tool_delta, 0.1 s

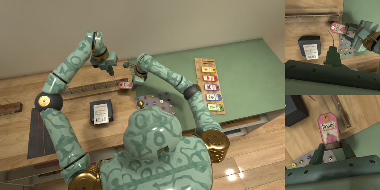R -32 857 572, -31 95 1, 4 1 100, 49. L -138 700 536, 22 98 -1, 98 -22 -3, 0. Base. Camera 964, 2 86 51, 100 -2 0

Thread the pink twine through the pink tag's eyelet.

R521488503500500500491 B500500500
